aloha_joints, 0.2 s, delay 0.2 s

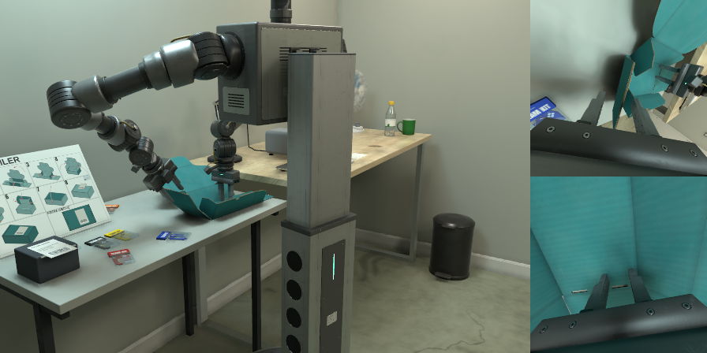R joints 72 7 -121 81 -55 -14 62, 456 -96 15, 0 -1 -100, 98 21 0, 35. L joints 62 54 -106 117 -27 -11 142, 380 185 112, 8 -59 -80, 10 -79 60, 47. Torso joints 884. Base. Camera -987 1016 568, 71 -66 -25, -68 -74 0
[1.083, 0.943, -1.845, 2.034, -0.480, -0.191, 2.473, 0.42, 1.250, 0.130, -2.106, 1.418, -0.961, -0.236, 1.088, 0.31, 0.884, 0.000, 0.000, 0.000]

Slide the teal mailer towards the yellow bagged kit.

[1.062, 0.906, -1.846, 2.003, -0.462, -0.203, 2.469, 0.42, 1.236, 0.126, -2.113, 1.401, -0.950, -0.237, 1.080, 0.32, 0.884, 0.000, 0.000, 0.000]
